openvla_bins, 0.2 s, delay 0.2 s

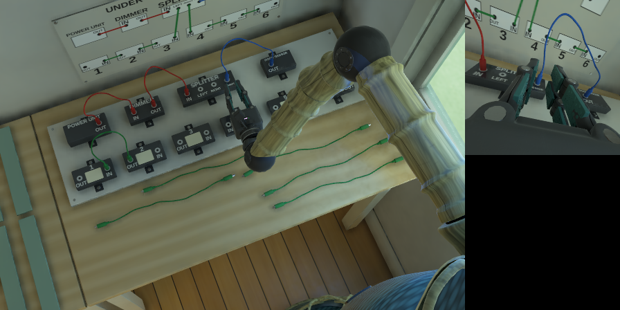R 3 -187 1638, -31 -83 46, 95 -31 8, 24. Camera 1571, 0 -35 -94

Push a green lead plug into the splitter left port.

137 144 120 114 138 74 55
